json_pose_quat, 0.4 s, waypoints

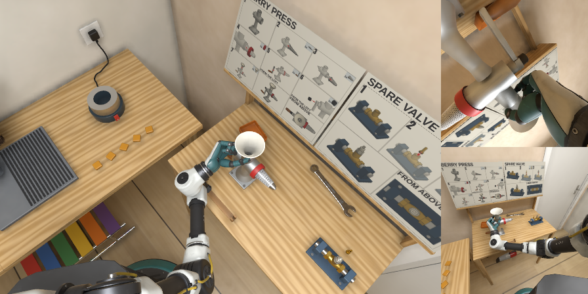R 411 -546 1044, -25 -91 34, 96 -27 -2, 23, tips 15 19 124, 15 71 125, 6 45 63, -10 43 56, -22 41 51. Base. Camera -18 -376 1968, 45 -9 -89, -19 -98 0
{"arm": {"position": [0.411, -0.546, 1.044], "rotation": [0.491, 0.452, 0.353, -0.656], "gripper": 0.023, "thumb": [0.015, 0.019, 0.124], "index": [0.015, 0.071, 0.125], "middle": [0.006, 0.045, 0.063], "ring": [-0.010, 0.043, 0.056], "little": [-0.022, 0.041, 0.051]}, "base": [0.000, 0.000, 0.000]}

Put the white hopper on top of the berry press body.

{"arm": {"position": [0.411, -0.546, 1.045], "rotation": [0.490, 0.452, 0.353, -0.656], "gripper": 0.028, "thumb": [0.013, 0.015, 0.124], "index": [0.014, 0.075, 0.126], "middle": [0.006, 0.045, 0.062], "little": [-0.021, 0.041, 0.052]}, "base": [0.001, 0.000, 0.000]}
